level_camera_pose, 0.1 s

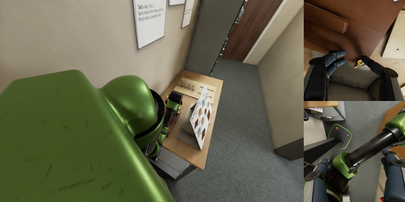R 285 201 -222, 1 100 0, 87 -1 -49, 126, tips 0 -75 146, 12 74 147, -12 74 147. L 197 671 517, 11 99 -6, 31 3 95, 38, tips 0 26 145, 12 -29 146, -12 -29 146. Base. Head 66 46. Camera 1556, 0 72 70, 100 0 0
R571550195501600500587499451126t500500500i500500500m500500500 L549668379511599494531503595038t500500500i500500500m500500500 B500500500 E500500

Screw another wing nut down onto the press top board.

L551668380511599494530503595042t500505501
